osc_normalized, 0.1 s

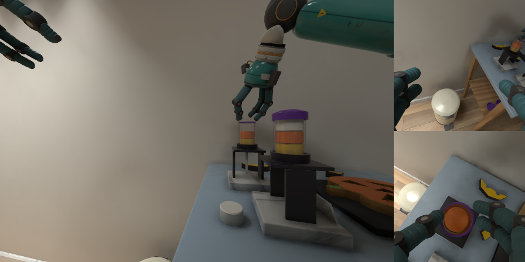R 578 -165 1010, 56 9 -82, 33 -94 12, 38, tips 0 -28 145, 12 25 146, -12 29 147. L 423 279 1112, 73 -47 -49, -51 -86 6, 99, tips 0 60 146, 12 -57 147, -12 -57 147. Base. Head -1 0. Camera 183 -2 961, 100 -2 0, -2 -100 0

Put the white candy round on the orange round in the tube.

[-0.036, -0.090, 0.027, 0.000, 0.006, -0.065, -0.02, 0.000, -0.053, 0.000, 0.000, 0.053, 0.006, 0.000, 0.052, 0.006, 0.017, -0.108, -0.080, 0.002, 0.007, -0.087, -0.35, 0.000, -0.015, 0.001, 0.000, 0.024, 0.000, 0.000, 0.024, 0.000, 0.000, 0.000, 0.000, 0.000, 0.000]
